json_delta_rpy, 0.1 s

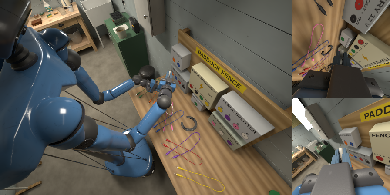R 568 32 388, 60 79 -13, 75 -61 -28, 11. L 544 81 171, 69 -54 -48, 59 4 81, 11. Base. Camera 279 -476 1024, 12 55 -83, 90 -41 -15

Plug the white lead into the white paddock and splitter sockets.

{"right": {"position": {"x": -11.7, "y": -9.8, "z": -23.2}, "rotation": {"roll": -2.4, "pitch": 6.0, "yaw": -1.0}, "grip": 0.00}, "left": {"position": {"x": -18.3, "y": -2.7, "z": 11.9}, "rotation": {"roll": 6.6, "pitch": -3.0, "yaw": -6.8}, "grip": 0.00}}
